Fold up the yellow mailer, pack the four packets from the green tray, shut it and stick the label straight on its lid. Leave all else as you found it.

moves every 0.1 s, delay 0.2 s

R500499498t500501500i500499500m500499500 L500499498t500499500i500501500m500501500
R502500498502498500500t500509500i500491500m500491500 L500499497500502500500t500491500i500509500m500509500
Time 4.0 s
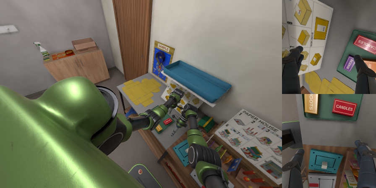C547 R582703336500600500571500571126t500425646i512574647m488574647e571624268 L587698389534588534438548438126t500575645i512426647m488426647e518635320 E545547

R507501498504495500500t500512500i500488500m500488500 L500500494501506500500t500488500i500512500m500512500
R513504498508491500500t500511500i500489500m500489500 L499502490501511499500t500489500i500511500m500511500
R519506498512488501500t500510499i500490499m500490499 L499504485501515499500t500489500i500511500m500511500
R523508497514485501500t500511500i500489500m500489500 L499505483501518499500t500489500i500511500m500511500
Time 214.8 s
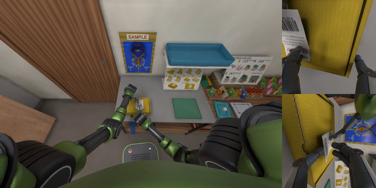C558 R499708342493547588496412546016t500481646i512515646m488515647e564655242 L477717362521598501402521499126t500575645i512425646m488425646e460645280 E494557

R501498487
R501498486
R501498486t500504498 Li500508503m500510504
R501497483 Li500509503
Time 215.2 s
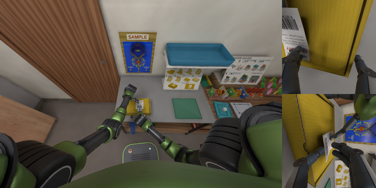C558 R499707340493546588496411546016t500482647i512515646m488515647e566655241 L477717362521598501402521500126t500575645i512424646m488424646e459645280 E494557

R501494480t500505498 Li500510503m500511504
R500492480 Lm500512504
R501492482t500504498 Li500511504m500513505
R500494489 Li500511504m500513505
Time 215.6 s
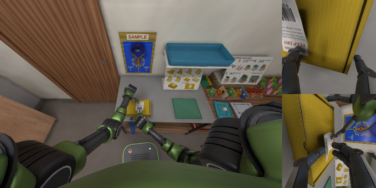C558 R500706334493547588496411546013t500484646i512515646m488515647e569655239 L477717362521598501402521500126t500575645i512424646m488423646e459645280 E494557

Li500511504m500513505
Li500511504m500514505
Rt500499500 Li500511504
Lm500515505
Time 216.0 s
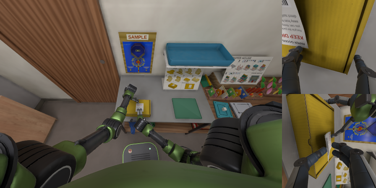C558 R500704332493547588496412546011t500486644i512515646m488515647e571654239 L477717362521598501402521499126t500575645i512425646m488424646e459644281 E494557

Rt500498500 Li500512504
Lm500516505
R499501500t500498501
R498501501 Lm500516505
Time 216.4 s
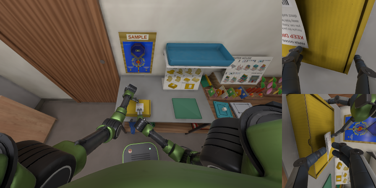C558 R500704332493547588496412547013t500485644i512515646m488515647e571654239 L477717363521598501402521499126t500575645i512425646m488424646e459645281 E494557

Li500512504
Lm500516505
Li500512505
hold
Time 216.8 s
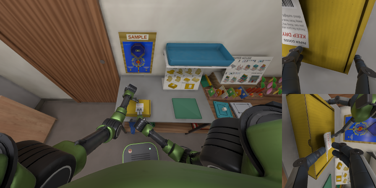C558 R499705332493547588496412547015t500483645i512515646m488515647e570654239 L477717363521598501402521499126t500575645i512426646m488425646e459645281 E494557

Lm500517505
hold
R500501501 Li500512504
R500502502
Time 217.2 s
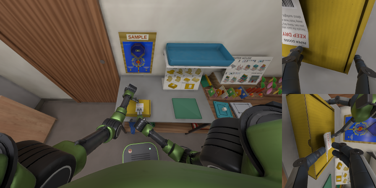C558 R499705332493547588496412547015t500483645i512515646m488515647e570654239 L477717363521598501402521499126t500575645i512426647m488426646e459644281 E494557

R499503504
R499503505
R499502504
hold
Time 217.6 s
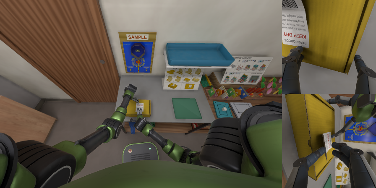C558 R499706333493547588496412546015t500483645i512515646m488515647e569655239 L477717363521598501402521499126t500575645i512426647m488426646e459644281 E494557

R499501501 Li500511503
Rt500501500
hold
Lm500517505
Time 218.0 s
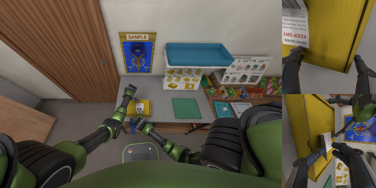C558 R499706334493547588496412547014t500483645i512515646m488515647e569655240 L477717363521598501402521499126t500575645i512426647m488426646e459644281 E494557

hold
L497505498499499504500
L498502499499500503500
L498498500499501502500
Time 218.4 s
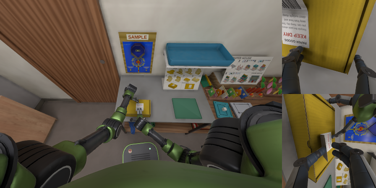C558 R499706334493547588496412547014t500484645i512515646m488515647e569655240 L477717363521598501402521499126t500575645i512426647m488426646e459644281 E494557

L499493500500502500500m500516505
Rt500499500 L500491498500503497500
L501491495500503493500i500503501m500508503
L502492493499502490500i500494498m500499500
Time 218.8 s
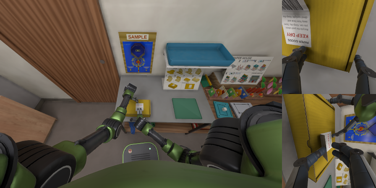C558 R499706333493547588496412547014t500484645i512515646m488515647e569655239 L478715362523597500403523502121t500575645i512435649m488438650e459645279 E494557

Rt500500501 L502495492499501489500i500491497m500488496
L501497494500500492500i500491497m500487495
Lm500489496
Lm500494498
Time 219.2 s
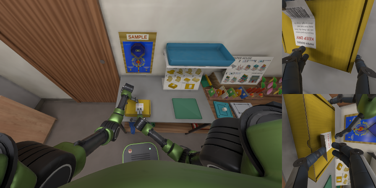C558 R499706333493547588496412547014t500484646i512515646m488515647e570655239 L479713360535594499406535503126t500576645i512428647m488430648e457647276 E494557

hold
Rt500500499
hold
Rt500500499 Lt500498501
